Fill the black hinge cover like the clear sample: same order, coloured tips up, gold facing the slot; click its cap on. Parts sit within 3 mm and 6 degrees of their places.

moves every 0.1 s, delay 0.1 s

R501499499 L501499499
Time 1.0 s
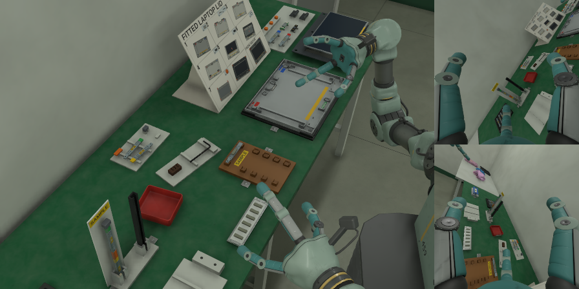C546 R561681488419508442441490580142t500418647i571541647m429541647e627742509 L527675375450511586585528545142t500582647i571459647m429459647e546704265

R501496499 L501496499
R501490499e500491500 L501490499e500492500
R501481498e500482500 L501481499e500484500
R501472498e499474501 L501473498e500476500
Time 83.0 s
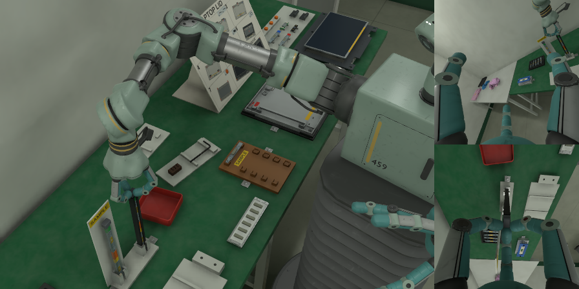C546 R453718421497600494557497418008t500485633i512508632m494503632e482655490 L560655351401511501504528596142t500582647i571459647m429459647e665684312

hold
Ri497497498
Rt500501499i499499499m501500500
Rt500499500i501500500m499500500
Rt500498500i502501500m498501500
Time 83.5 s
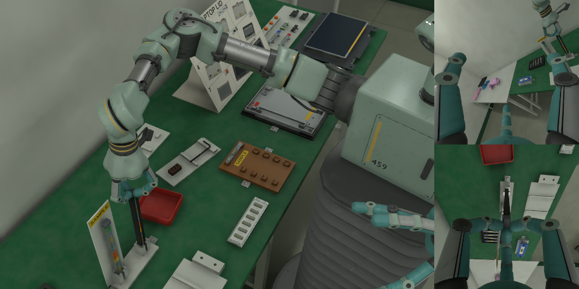C546 R453718421497600494557497418008t500485633i512508632m494503632e482655490 L560655351401511501504528596142t500582647i571459647m429459647e665684312

Rt500496500i503502500m497502500
Ri503502500m491505500
Rt500499500i502501500
Ri501500500
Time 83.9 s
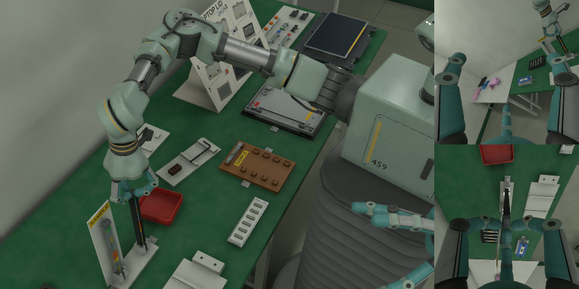C546 R453718421497600494557497418017t500481633i515510632m489506632e482655490 L560655351401511501504528596142t500582647i571459647m429459647e665684312

Rm497502501
R502497501
R502496501
R502494502501501500500
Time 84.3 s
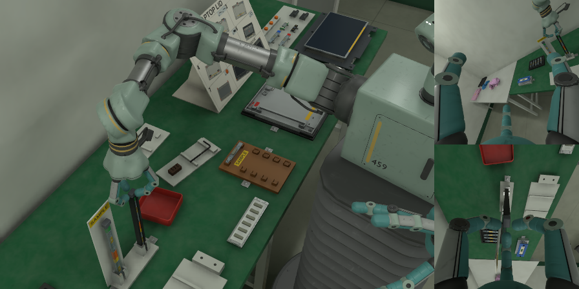C546 R453718421497600494557497418020t500482633i515510632m485509633e482655490 L560655351401511501504528596142t500582647i571459647m429459647e665684312

R502493503502501499500t500504500i498498500m503498500
R503494504503502498500t500505500i496497500m504497500
R504495505504503498500t500505500m504497500
R503497505504503498500t500505500i496497500m505498500
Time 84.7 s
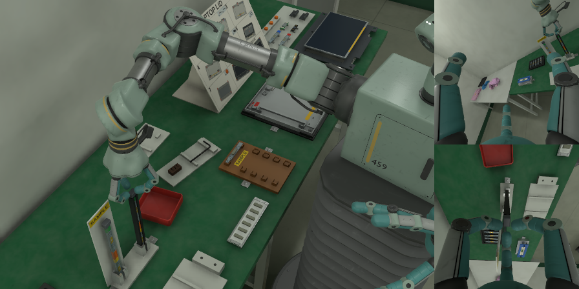C546 R453716422498600496556498417013t500486633i513508633m487507633e482653489 L560655351401511501504528596142t500582647i571459647m429459647e665684312

R503498504t500504500i496497500m505498500
R502499502501501499500t500504500i496498500m505498500
Rt500505500i496498500m505497500
R502499501t500505500i495498500m504497500
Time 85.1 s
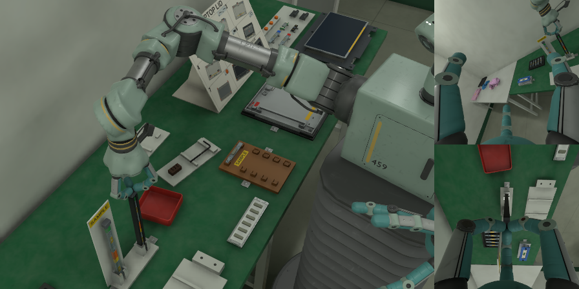C546 R454716423500600499554500416003t500491633i509505633m493505633e482652488 L560655351401511501504528596142t500582647i571459647m429459647e665684312

R502500501t500505500i496498500
R502501501t500502498i498499498m503498497
R501502500t500504497i496497496m505497496
R501503500m506496496
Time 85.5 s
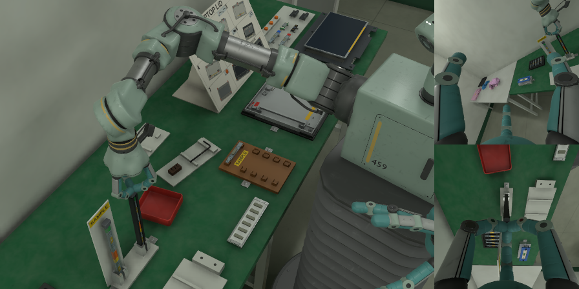C546 R454717423500600499554499416000t500493633i507504633m494504634e482653488 L560655351401511501504528596142t500582647i571459647m429459647e665684312

R501504500i496497497
R502505501
R502507501t500506497i493496496m507495495
R501509502t500512492i485491488m515490487
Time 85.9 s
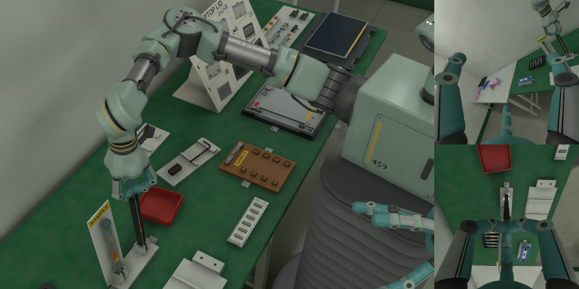C546 R454717423500600499554499416000t500493633i507504633m495504633e482653488 L561655351401511501504528596142t500582647i571459647m429459647e665684312

R500511502t500518486i478487479m522487478
R500512502t500518485i477487477m523486476
R501513502
Rt500517487i478488479m522486478
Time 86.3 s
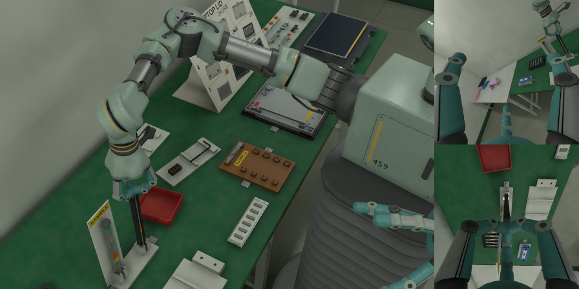C546 R454718422499600499554499416000t500495631i506503631m495504632e482653488 L561655351401511501504528596142t500582647i571459647m429459647e665684312

hold
hold
R500509503
R500504504t500514490i482490484m519488483
